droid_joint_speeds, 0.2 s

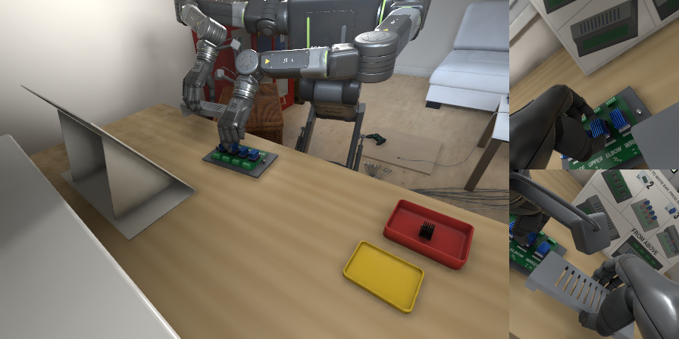R joints -30 103 35 135 58 -64 72, 428 -317 113, 0 0 -100, 99 -14 0, 46, tips 15 17 124, 21 77 125, 4 78 125, -13 78 122, -27 74 110. L joints 92 -8 -93 77 46 -79 83, 523 -173 47, 0 -2 -100, -99 13 0, 11, tips 15 -28 124, 15 -63 125, 7 -45 62, -10 -43 56, -22 -42 51. Torso joints 178. Camera 1060 177 430, -70 -38 -60, -41 91 -8

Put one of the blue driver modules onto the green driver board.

[0.00, 0.00, 0.00, -0.01, 0.00, 0.01, 0.00, 0.68, 0.000, 0.000, 0.000, 0.000, 0.000, 0.000, 0.000, 0.000, 0.000, 0.000, 0.000, 0.000, 0.000, 0.000, 0.000, -0.03, -0.03, -0.02, -0.07, 0.00, 0.01, -0.04, 1.00, 0.000, 0.000, 0.000, 0.000, 0.000, 0.000, 0.000, 0.000, 0.000, 0.000, 0.000, 0.000, 0.000, 0.000, 0.000, -0.001]
